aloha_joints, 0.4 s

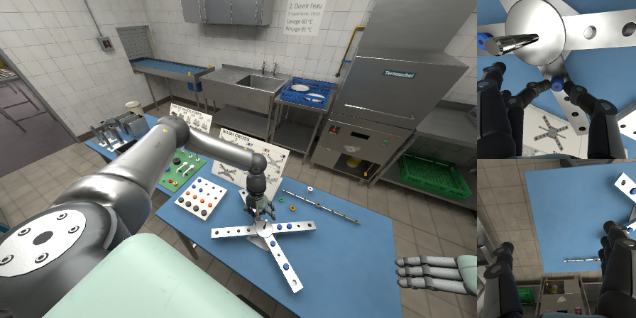R joints 139 62 -133 131 -78 17 62, 396 -323 335, 0 0 -100, 0 100 0, 126, tips 0 -75 145, 23 74 147, 0 74 147, -23 74 147. L joints 82 35 -111 101 -61 -11 90, 486 153 90, 4 -8 -100, -43 90 -8, 16, tips 0 19 144, 23 -78 145, 0 -15 146, -23 -78 145. Torso joints 914. Base. Head 30 43. Camera 126 41 786, 63 37 -69, 50 -86 0
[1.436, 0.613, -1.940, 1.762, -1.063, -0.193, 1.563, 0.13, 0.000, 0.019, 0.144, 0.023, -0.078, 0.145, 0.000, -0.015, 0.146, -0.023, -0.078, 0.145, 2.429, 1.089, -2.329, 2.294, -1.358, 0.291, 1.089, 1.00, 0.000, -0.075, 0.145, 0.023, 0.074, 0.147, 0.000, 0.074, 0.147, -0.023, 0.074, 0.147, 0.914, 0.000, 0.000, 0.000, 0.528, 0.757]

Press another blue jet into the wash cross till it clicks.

[1.427, 0.615, -1.943, 1.761, -1.055, -0.199, 1.559, 0.00, 0.000, -0.009, 0.130, 0.023, -0.081, 0.144, 0.000, 0.026, 0.120, -0.023, -0.080, 0.143, 2.430, 1.088, -2.328, 2.293, -1.358, 0.292, 1.090, 1.00, 0.000, -0.075, 0.145, 0.023, 0.074, 0.147, 0.000, 0.074, 0.147, -0.023, 0.074, 0.147, 0.914, 0.000, 0.000, 0.000, 0.528, 0.757]
